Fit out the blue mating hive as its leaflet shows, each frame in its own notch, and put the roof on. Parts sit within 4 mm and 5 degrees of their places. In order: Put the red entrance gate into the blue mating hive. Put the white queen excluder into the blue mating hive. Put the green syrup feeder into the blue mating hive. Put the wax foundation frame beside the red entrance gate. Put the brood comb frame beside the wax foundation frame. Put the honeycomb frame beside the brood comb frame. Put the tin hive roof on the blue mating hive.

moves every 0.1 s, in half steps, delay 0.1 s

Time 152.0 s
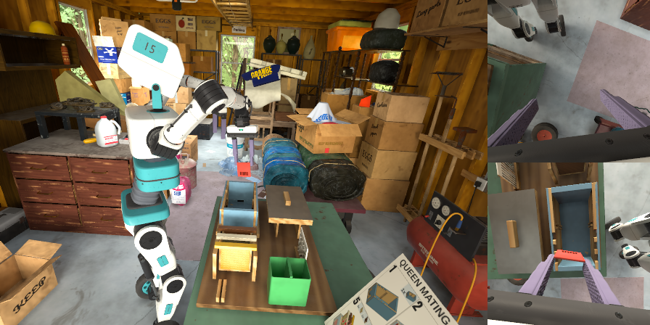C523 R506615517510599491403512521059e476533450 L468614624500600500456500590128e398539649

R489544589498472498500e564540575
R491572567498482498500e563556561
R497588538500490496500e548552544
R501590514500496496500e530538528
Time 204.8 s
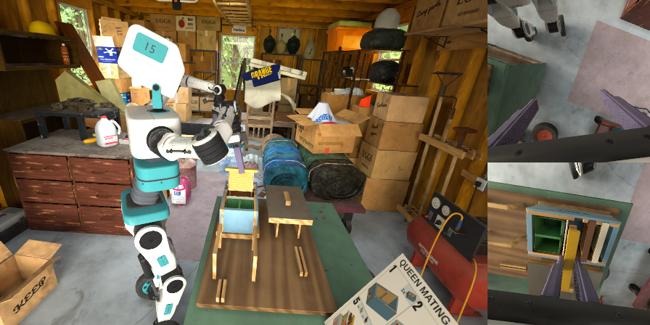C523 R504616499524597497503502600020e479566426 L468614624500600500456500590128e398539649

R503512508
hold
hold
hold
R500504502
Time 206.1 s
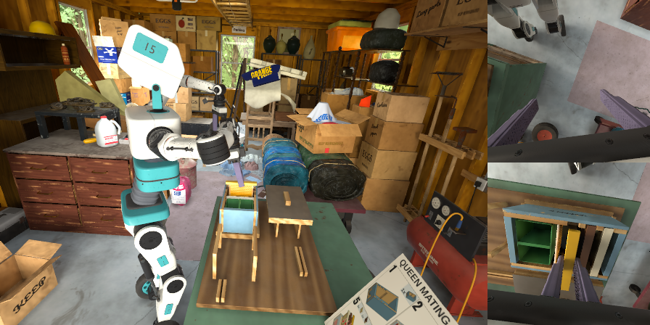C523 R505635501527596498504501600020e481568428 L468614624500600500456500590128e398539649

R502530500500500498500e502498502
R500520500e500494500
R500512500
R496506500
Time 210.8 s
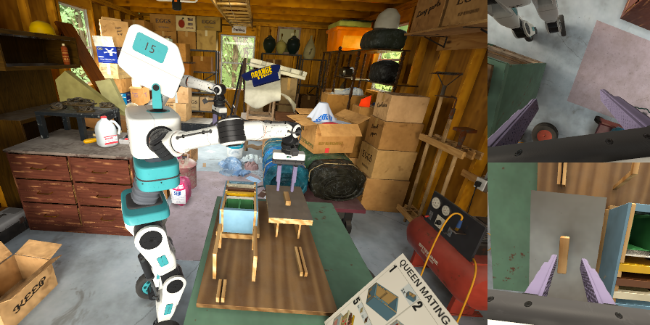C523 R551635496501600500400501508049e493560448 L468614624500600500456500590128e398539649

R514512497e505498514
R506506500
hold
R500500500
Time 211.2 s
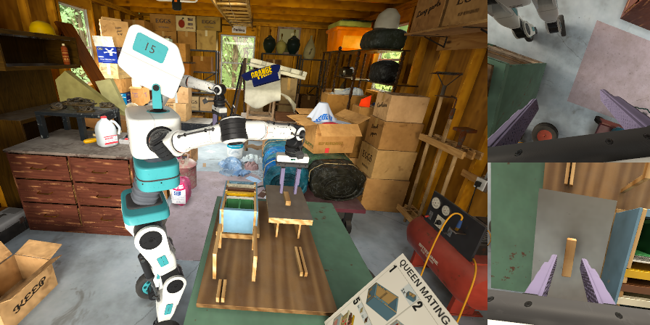C523 R555637496500600500400500503049e495559451 L468614624500600500456500590128e398539649

hold
R500504500
R500512500
R498524500500502502500
R500532500
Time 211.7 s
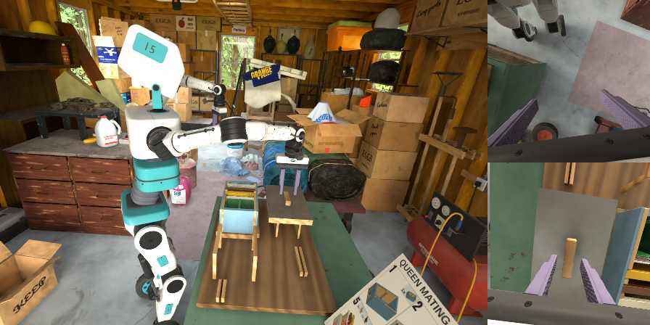C523 R555638496500600500400501503049e495560451 L468614624500600500456500590128e398539649

R500534500
R500528500
R500516500e500498502
Re498494502
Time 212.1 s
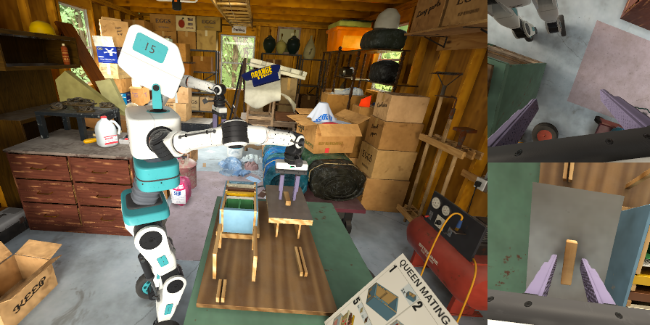C523 R555646496500600500400500504049e496562452 L468614624500600500456500590128e398539649

hold
hold
R500500500500500500462
hold
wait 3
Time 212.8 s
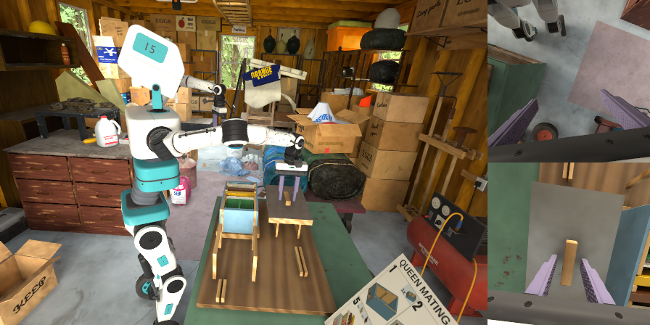C523 R554646496500600500400500504049e496561452 L468614624500600500456500590128e398539649

hold
hold
hold
R500494500500500500490
R500484500
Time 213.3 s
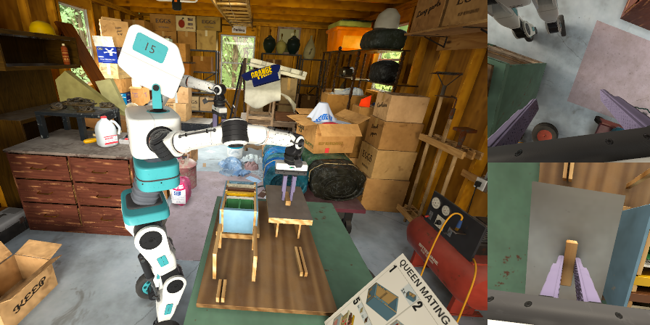C523 R555646496500600500400500504022e496561452 L468614624500600500456500590128e398539649

R500462500
R498440502
R480430502
R448434502
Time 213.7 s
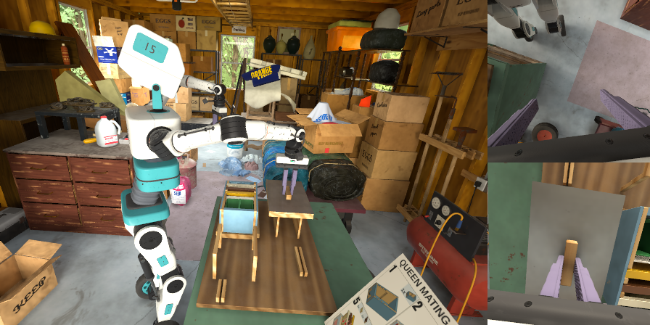C523 R554637496500600500400500504022e495559452 L468614624500600500456500590128e398539649

R422452502
R410474501
R404490502
R402498504
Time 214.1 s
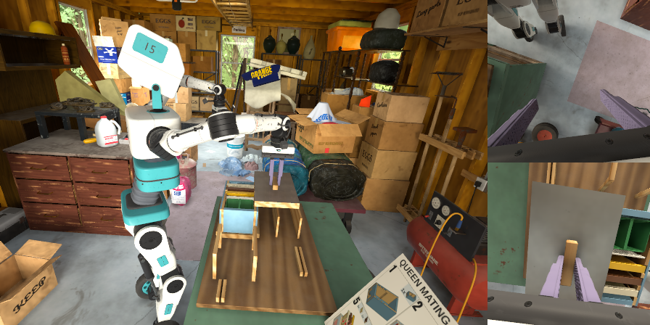C523 R537628496501600500400501504022e487554442 L468614624500600500456500590128e398539649

R400502504
R400504502
R406508501
R416512503
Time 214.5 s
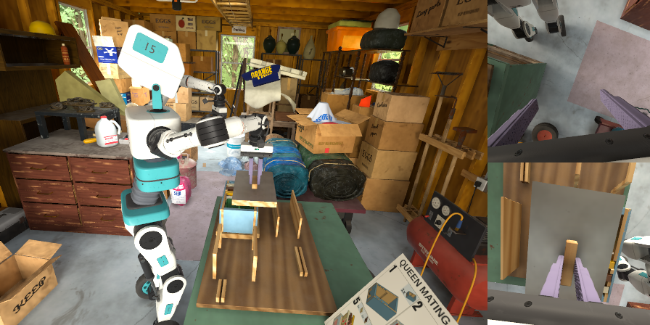C523 R515629497501600500400501504022e480556432 L468614624500600500456500590128e398539649

R436514503
R462516501
R482514501
R494506500
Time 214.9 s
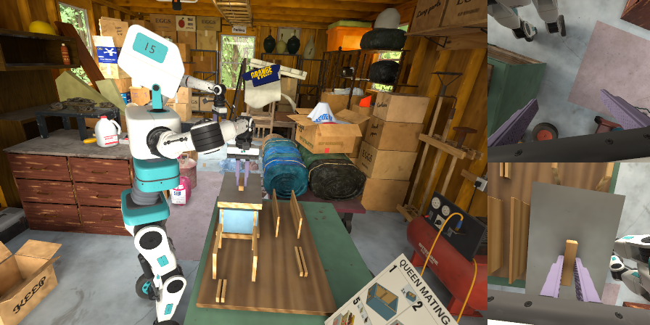C523 R504632497501600500400501504022e477559428 L468614624500600500456500590128e398539649

hold
hold
R500504498500498500500
R500510498
R500514500
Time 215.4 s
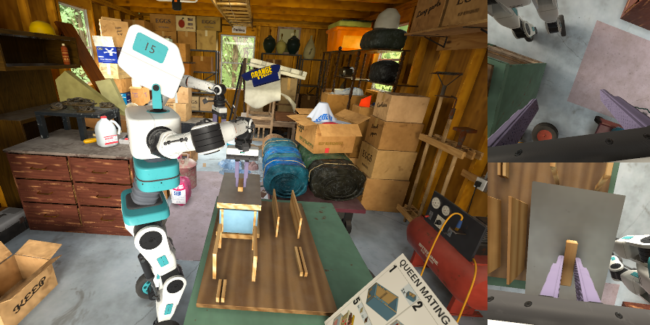C523 R503633497500600500400500504022e477559427 L468614624500600500456500590128e398539649

R500516500
R500516500e506512502
R500516500
R500516500
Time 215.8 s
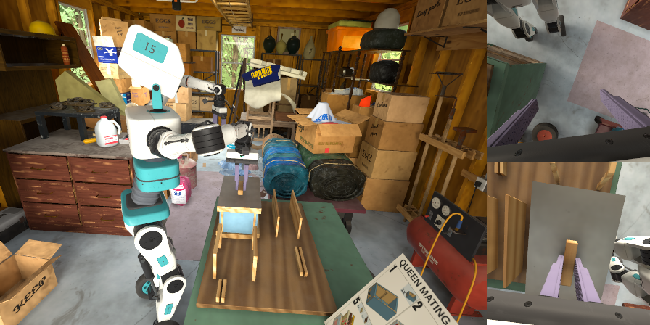C523 R503637497500600500400500503022e478561427 L468614624500600500456500590128e398539649

R498512500
R498504500
hold
hold
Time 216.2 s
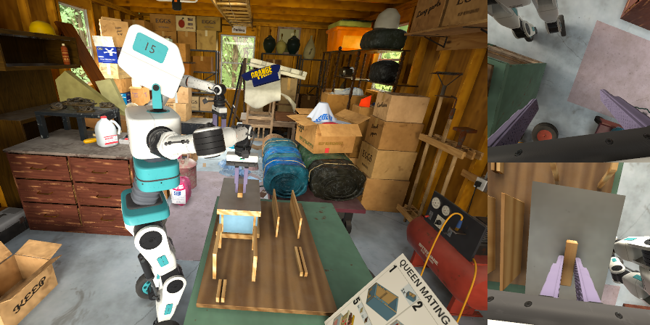C523 R503640497500600500400500503022e478562427 L468614624500600500456500590128e398539649

R500502500500500500520
hold
hold
hold
hold
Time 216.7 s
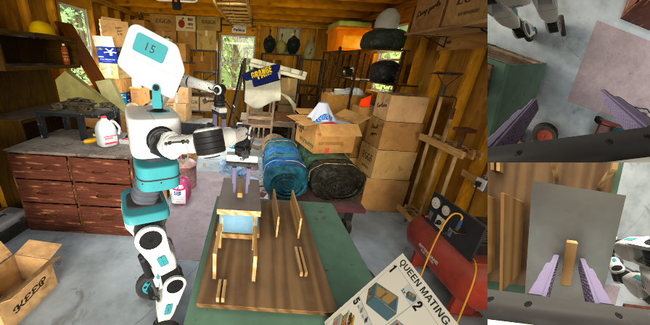C523 R503640497500600500400500503042e478562427 L468614624500600500456500590128e398539649

hold
R500494500
R500484500
R500466502
R500446504
R501432508
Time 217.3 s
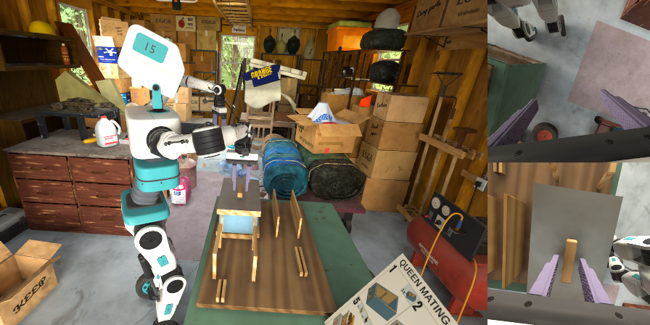C523 R503636497500600500400500503042e477561427 L468614624500600500456500590128e398539649

R499426514
R498432522
R499442534
R497458538
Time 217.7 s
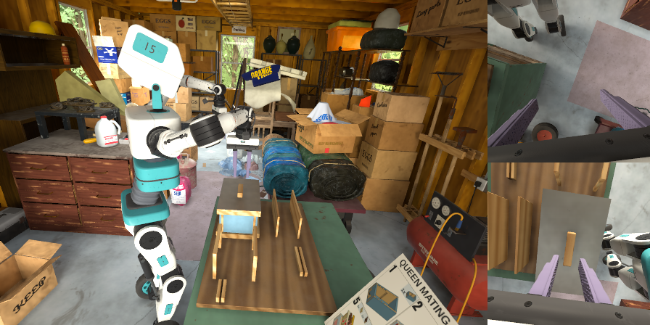C523 R503621500500600500400500503042e476553430 L468614624500600500456500590128e398539649

R497480532
R500494520
R501500508
hold
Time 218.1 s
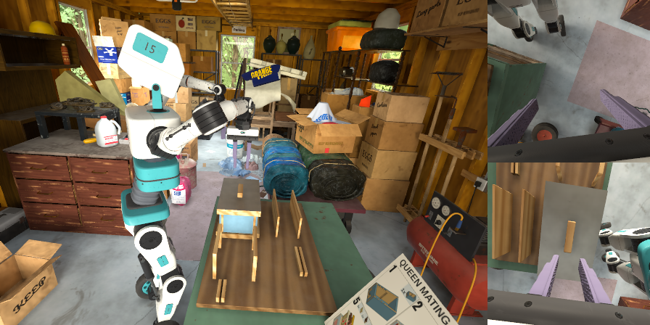C523 R503615507500600499400500503042e478546437 L468614624500600500456500590128e398539649

hold
hold
hold
hold
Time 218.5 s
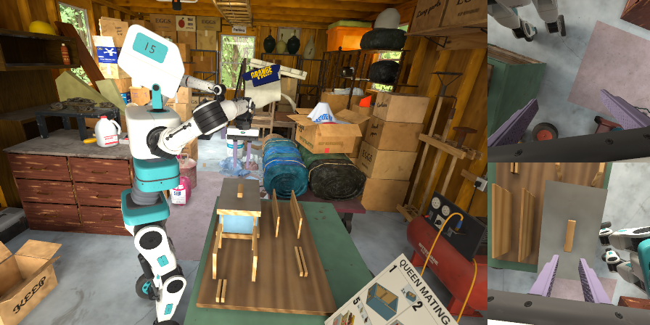C523 R503615507500600500400500503042e478546437 L468614624500600500456500590128e398539649

hold
hold
hold
hold
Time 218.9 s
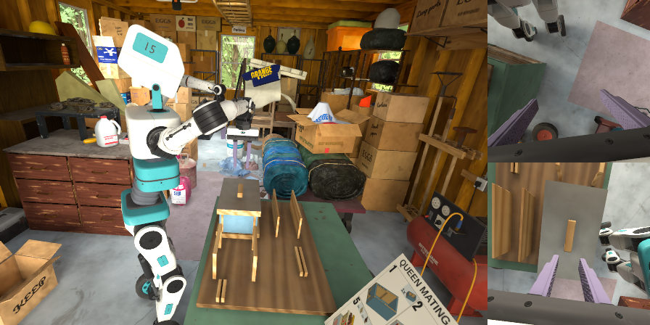C523 R503615507500600500400500503042e478546437 L468614624500600500456500590128e398539649

done
